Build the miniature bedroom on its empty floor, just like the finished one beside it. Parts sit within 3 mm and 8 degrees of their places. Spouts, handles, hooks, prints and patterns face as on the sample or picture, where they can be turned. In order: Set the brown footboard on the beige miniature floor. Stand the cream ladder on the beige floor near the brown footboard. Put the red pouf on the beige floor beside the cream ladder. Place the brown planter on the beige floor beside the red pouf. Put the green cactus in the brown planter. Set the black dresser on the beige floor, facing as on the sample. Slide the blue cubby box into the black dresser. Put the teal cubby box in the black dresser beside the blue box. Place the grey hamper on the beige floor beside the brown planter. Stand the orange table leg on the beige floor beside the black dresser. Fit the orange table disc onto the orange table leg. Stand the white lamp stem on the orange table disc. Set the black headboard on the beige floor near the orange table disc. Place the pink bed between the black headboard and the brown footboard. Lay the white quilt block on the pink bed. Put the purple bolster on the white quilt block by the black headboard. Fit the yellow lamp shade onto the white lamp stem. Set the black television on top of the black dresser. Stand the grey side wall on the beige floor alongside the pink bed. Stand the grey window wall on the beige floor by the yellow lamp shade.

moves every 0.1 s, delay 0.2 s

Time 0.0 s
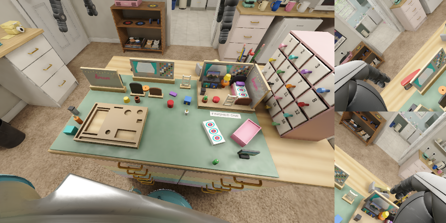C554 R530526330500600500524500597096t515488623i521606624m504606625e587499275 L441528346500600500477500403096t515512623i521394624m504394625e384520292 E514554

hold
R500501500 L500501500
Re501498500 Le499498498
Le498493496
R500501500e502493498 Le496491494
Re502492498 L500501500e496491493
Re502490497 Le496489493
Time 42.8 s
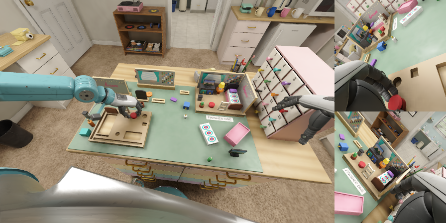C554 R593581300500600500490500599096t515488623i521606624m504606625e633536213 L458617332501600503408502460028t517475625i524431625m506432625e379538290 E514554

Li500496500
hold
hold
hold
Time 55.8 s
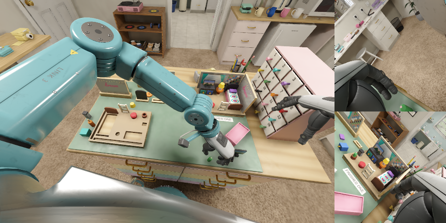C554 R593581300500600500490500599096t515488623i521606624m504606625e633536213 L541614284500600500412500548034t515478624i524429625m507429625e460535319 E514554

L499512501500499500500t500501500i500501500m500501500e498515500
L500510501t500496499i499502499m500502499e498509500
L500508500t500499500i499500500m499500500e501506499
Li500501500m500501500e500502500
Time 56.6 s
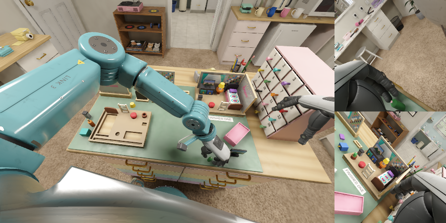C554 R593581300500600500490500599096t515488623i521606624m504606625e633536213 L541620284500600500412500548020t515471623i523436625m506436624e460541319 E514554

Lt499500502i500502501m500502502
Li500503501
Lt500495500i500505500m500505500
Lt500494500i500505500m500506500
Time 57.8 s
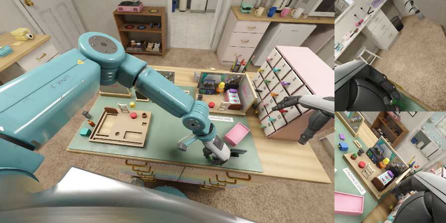C554 R593581300500600500490500599096t515488623i521606624m504606625e633536213 L541620284500600500412500548006t515464624i524442625m507443625e460541319 E514554

L496482503
L491477507500499500500
L482476514
L473478520500498500500
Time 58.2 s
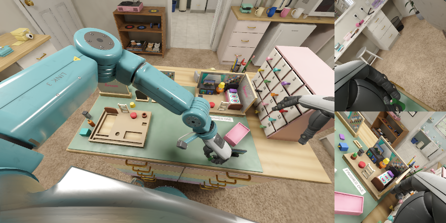C554 R593581300500600500490500599096t515488623i521606624m504606625e633536213 L539613285500600500412500547005t515464624i524443625m507444625e456537320 E514554

L465482525500498500500
L459486529500498500500e451492501
L457491531500498501500e449496498
L456495532500498501500e450501494
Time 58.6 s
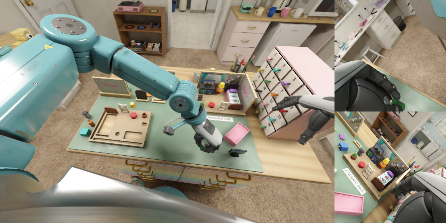C554 R593581300500600500490500599096t515488623i521606624m504606625e633536213 L525605295501600500411500545005t515464624i524443625m507444625e438532321 E514554

L456498532500498500500e451504491
L456499532500497500500e454505488
L456500531e458506486
L456501532500498501500e463506485
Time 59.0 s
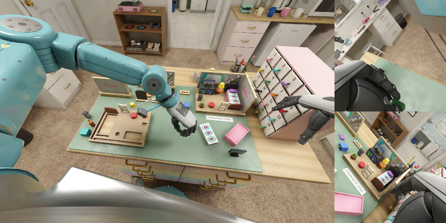C554 R593581300500600500490500599096t515488623i521606624m504606625e633536213 L505604309501600500409501541005t515464624i524443625m507444625e417534317 E514554

L456502532500497501500e466506484
L457503532e470505484
L460504529500498501500e475504485
L464505526500498501500e482504488
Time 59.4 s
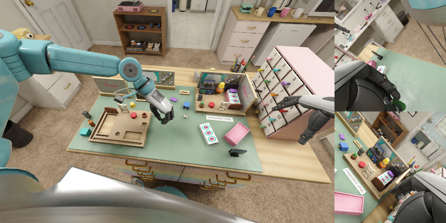C554 R593581300500600500490500599096t515488623i521606624m504606625e633536213 L489604321500600500408500538005t515464624i524442625m507444625e401536310 E514554

L470506522
L477509517500499500500
L486511511
L493510505500499501500
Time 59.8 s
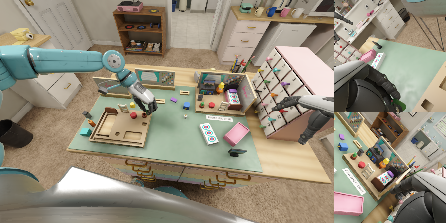C554 R593581300500600500490500599096t515488623i521606624m504606625e633536213 L474607331500600500407500537005t515464624i524442625m507444625e395539306 E514554

L498506502
hold
hold
hold
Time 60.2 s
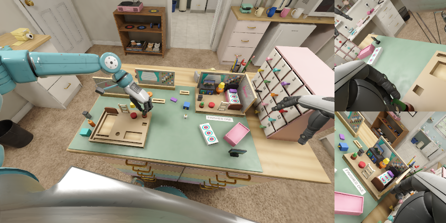C554 R593581300500600500490500599096t515488623i521606624m504606625e633536213 L471610333500600499407500536005t515464624i524442625m507444625e395540306 E514554

L499501500500500499500
L499502500500500498500
L499502501500500497500
L499501501
L499502500500500499500
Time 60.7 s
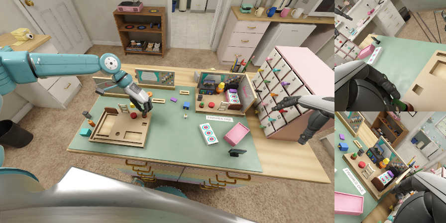C554 R593581300500600500490500599096t515488623i521606624m504606625e633536213 L471611333502600499407502536005t515464624i524442625m507444625e394541305 E514554

hold
L500503500
L500504500
L500504500
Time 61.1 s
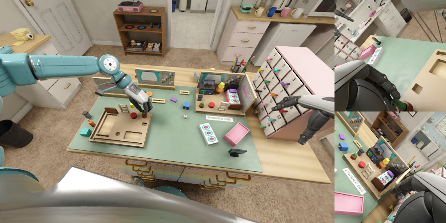C554 R593581300500600500490500599096t515488623i521606624m504606625e633536213 L471612333503600500407503536005t515464624i524442625m507444625e394542305 E514554

L500503500
hold
hold
hold
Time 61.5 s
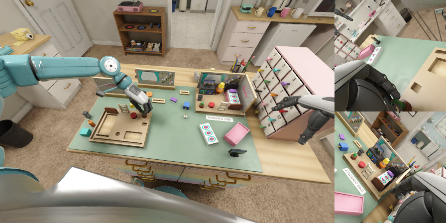C554 R593581300500600500490500599096t515488623i521606624m504606625e633536213 L471613333503600499407503536005t515464624i524442625m507444625e394542305 E514554

L500502500
L500504500
L500505500
L500504500
hold
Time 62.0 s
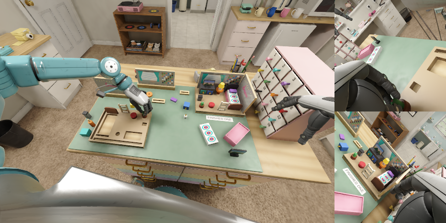C554 R593581300500600500490500599096t515488623i521606624m504606625e633536213 L471614333503600499407503536005t515464624i524442625m507444625e395543305 E514554

hold
hold
Lt501495499i499503499m500501500
Lt501500500i500501500m500501500
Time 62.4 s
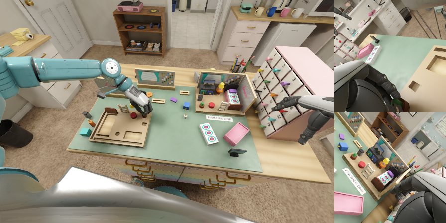C554 R593581300500600500490500599096t515488623i521606624m504606625e633536213 L471615333503600499407503536006t515464624i524442625m507444625e395543305 E514554

Lt500501500i500499500m500499500
Lt500502500i500498500m500498500
Lt500502500i500497500m500497500
Lt500503500i500497500m500496500
Lt500507500i500493500m500491500
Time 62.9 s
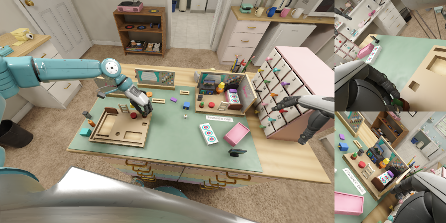C554 R593581300500600500490500599096t515488623i521606624m504606625e633536213 L471615333503600499407503536010t515466625i524440625m507442625e395543305 E514554

Lt500506500i500495500
hold
hold
hold
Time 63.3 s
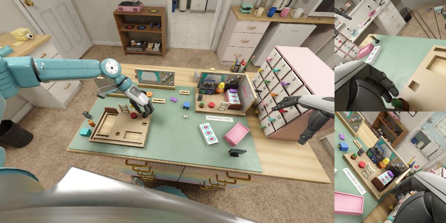C554 R593581300500600500490500599096t515488623i521606624m504606625e633536213 L471615333503600499407503536023t515472625i524434625m507434625e395543305 E514554

hold
L500498500
L500493500
L500486500
L500481500e497490499
L500483500e497490499
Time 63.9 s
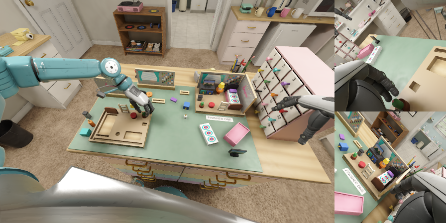C554 R593581300500600500490500599096t515488623i521606624m504606625e633536213 L471612333503600499407503536024t515473625i524434625m507434625e394542305 E514554

L500491500
hold
L500500500
hold
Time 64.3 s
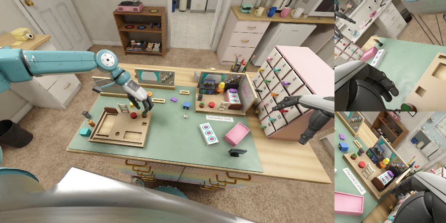C554 R593581300500600500490500599096t515488623i521606624m504606625e633536213 L471607333503600500407503536024t515473625i524434625m507434625e393539305 E514554

L500496500t500505500i500495500m500495500
L500487500t500511500i500489500m500489500
L499477500500498500500t500516500i500484500m500485500
L498470500500497500500t500514500i500486500m500487500
L496464501499494500500
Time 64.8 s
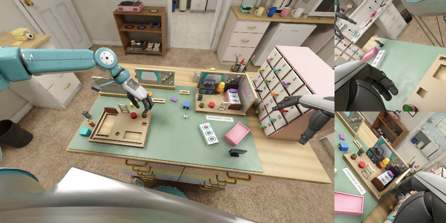C554 R593581300500600500490500599096t515488623i521606624m504606625e633536213 L471601333503600500406503535042t515482625i524424626m507424625e392537304 E514554

L494458501499490500500e487483488
L491460501500486500500e485483485
L489468501500483500500e483488482
L489478501500482500500e486493484
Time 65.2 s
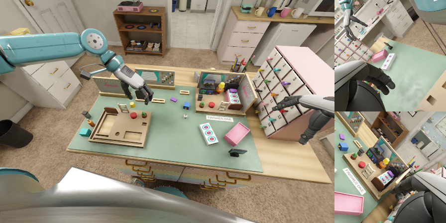C554 R593581300500600500490500599096t515488623i521606624m504606625e633536213 L468585333503600500402503521059t515490625i524416625m507416625e387531299 E514554

L489485501499481500500
L489489501499481500500
L489492501500482501500
L489495501500482501500
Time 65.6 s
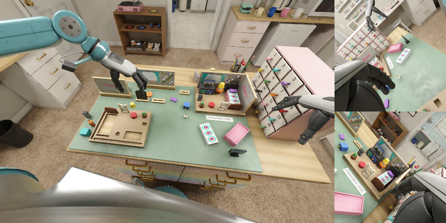C554 R593581300500600500490500599096t515488623i521606624m504606625e633536213 L463578334503600500400503493059t515491625i524416625m507416625e381529292 E514554

L489497501500482500500
L489499501499482500500
L489500501499482500500
L489501502500481501500
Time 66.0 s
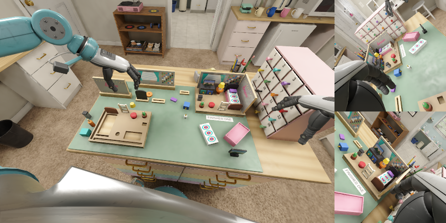C554 R593581300500600500490500599096t515488623i521606624m504606625e633536213 L459576334502600501405502470059t515491625i524416625m507416625e377530286 E514554

L489501501500481501500
L489501501499482500500
L489502501499482500500
L490503501500482501500
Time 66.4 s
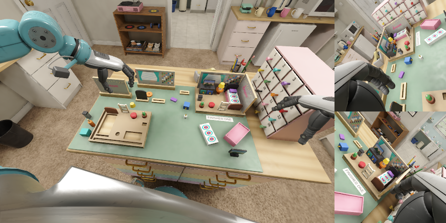C554 R593581300500600500490500599096t515488623i521606624m504606625e633536213 L454576335501600501416501445059t515491625i524416625m507416625e374532281 E514554

L490504501500483501500
L491504501499485500500
L492505501499488500500
L494507501500490500500
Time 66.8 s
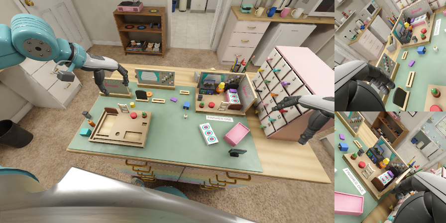C554 R593581300500600500490500599096t515488623i521606624m504606625e633536213 L450578336501600500433501425059t515491625i524416625m507416625e372533278 E514554

L496508500500493500500
L498507499500496500500
hold
hold
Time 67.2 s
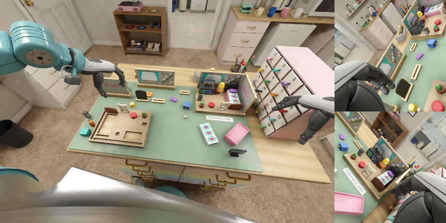C554 R593581300500600500490500599096t515488623i521606624m504606625e633536213 L447581336501600500444500417059t515491625i524416625m507416625e372534276 E514554

hold
B500504504
B499516514
B497531528
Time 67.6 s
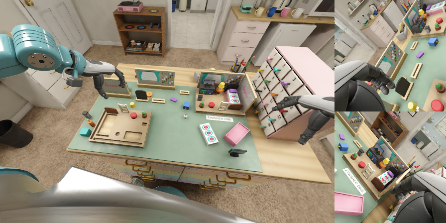C554 R593581300500600500490500599096t515488623i521606624m504606625e633536214 L447581336501600500444500417059t515491625i524416625m507416625e371534276 E514554

R496499501500499499500 B495544540
L496501501 B494551547
B495552548
B495546543
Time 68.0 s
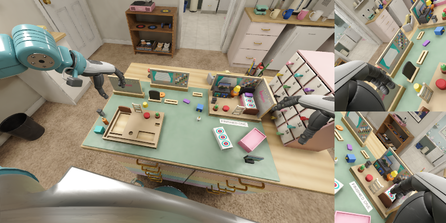C554 R593581300500600500489500599096t515488623i521606624m504606625e630536216 L447581336501600500444500417059t515491625i524416625m507416625e367534274 E514554

B496535532
B498520518
B500508509
B502512513
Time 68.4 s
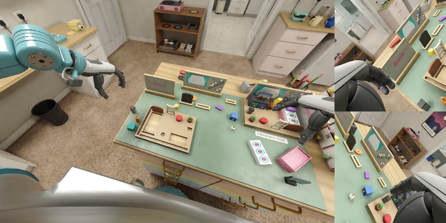C554 R594581300501600500489500599096t515488623i521606624m504606625e635536213 L448581336501600500444501417059t515491625i524416625m507416625e373534276 E514554

R501500500 B504527525
B505542538
B506551546
B506552548
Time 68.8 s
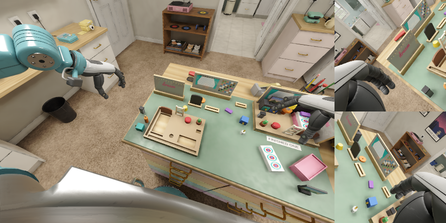C554 R593581300500600500489500599096t515488623i521606624m504606625e630536217 L447581336500600500444500417059t515491625i524416625m507416625e367534276 E514554

B505547543
B504536534
B503522520
B502509509
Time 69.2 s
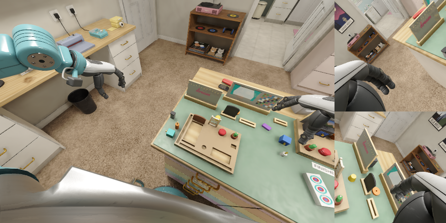C554 R593581300500600500489500599096t515488623i521606624m504606625e632536215 L448581336501600500444500417059t515491625i524416625m507416625e370534275 E514554

B504511512
B509524525
B514539539
B517548547
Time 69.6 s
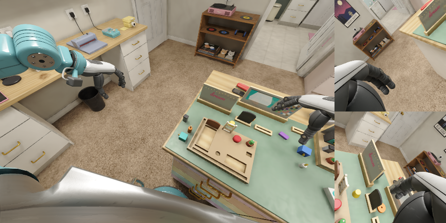C553 R593581300499600500489500599096t515488623i521606624m504606625e631536214 L447581336500600500444500417059t515491625i524416625m507416625e370534277 E514554

B517550549
B515546544
B512535534
B508521521
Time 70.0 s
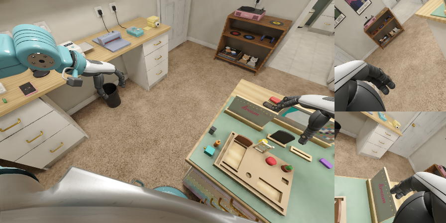C554 R593581300500600500489500599096t515488623i521606624m504606625e631536216 L447581336501600500444500417059t515491625i524416625m507416625e369534276 E514554

hold
hold
hold
hold
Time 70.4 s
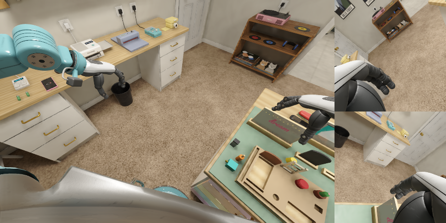C554 R593581300500600500489500599096t515488623i521606624m504606625e633536213 L447581336501600500444500417059t515491625i524416625m507416625e371534276 E514554

hold
hold
hold
E496500
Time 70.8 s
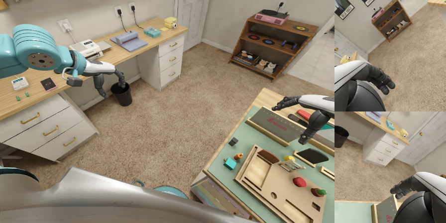C554 R593581300500600500489500599096t515488623i521606624m504606625e633536213 L447581336501600500444500417059t515491625i524416625m507416625e372534276 E514554

E480498
E453496
E422494
E393492
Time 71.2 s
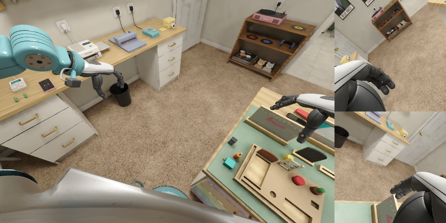C553 R588581307500600500481500598096t515488623i521606624m504606625e634536223 L439581331501600500451500413059t515491625i524416625m507416625e369534266 E510554

E369490
E352488
E345487
E347488
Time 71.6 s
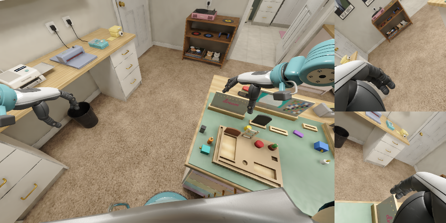C551 R547582337500600500441500580096t515488623i521606624m504606625e625537282 L403582295501600500493500400059t515491625i524416625m507416625e367535206 E484552

E358489
E377490
E404492
E437495
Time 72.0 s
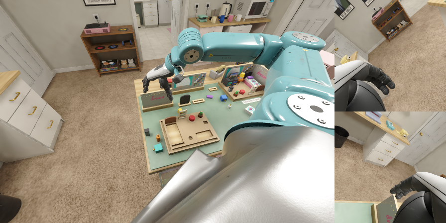C548 R465583341500600500402500521096t515488623i521606624m504606625e560538352 L385583214500600501561500421059t515491625i524416625m507416625e417536123 E443548

hold
hold
hold
hold
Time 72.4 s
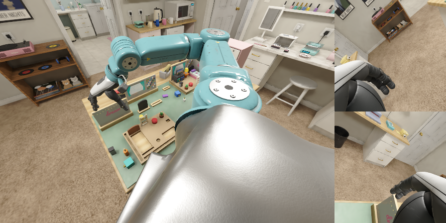C547 R442583331500600500400500500096t515488623i521606624m504606625e533538362 L391583190500600501577500436059t515491625i524416625m507416625e441536108 E430547

hold
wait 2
E509500
E532500
E563499
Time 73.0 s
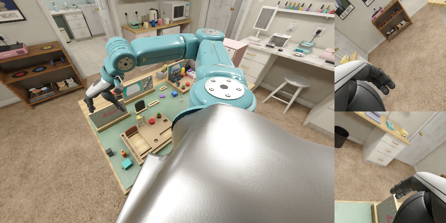C547 R442583331500600500400500500096t515488623i521606624m504606625e533538362 L391583190500600501577500436059t515491625i524416625m507416625e442536108 E430547

E587499
E593499
E577500
hold
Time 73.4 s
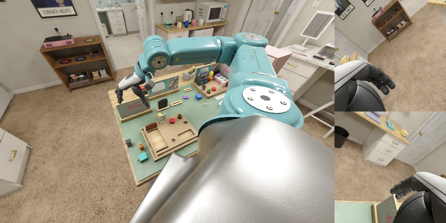C547 R477583344500600500405500531096t515488623i521606624m504606625e572538344 L384583226500600501553500415059t515491625i524416625m507416625e406536133 E449547

hold
hold
hold
hold
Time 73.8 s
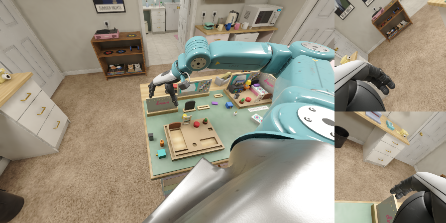C547 R495583346500600500411500546096t515488623i521606624m504606625e590538331 L384583245500600501538500408059t515491625i524416625m507416625e392536149 E458547

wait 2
R500493502
R500486505
R499480508
R499477509
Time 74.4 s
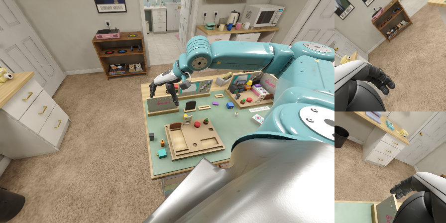C547 R495580347500600500411500546096t515488623i521606624m504606625e589538331 L384583245500600501538500408059t515491625i524416625m507416625e392536149 E458547

R499476509
R500478509
R500483507
R499487505
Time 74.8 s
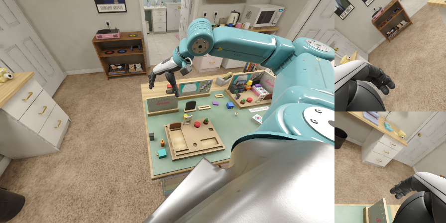C547 R495572350500600500411500546096t515488623i521606624m504606625e588536333 L384583245500600501538500408059t515491625i524416625m507416625e392536149 E458547

hold
R500498501
hold
hold
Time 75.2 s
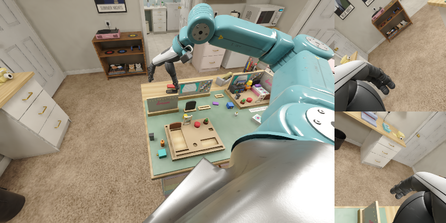C547 R495567352500600500411500546096t515488623i521606624m504606625e587536333 L384583245500600501538500408059t515491625i524416625m507416625e392536149 E458547

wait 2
R500500499
R499500498498501501500
R496500496495502502500
R493500493492504504500
R490500490488505506500
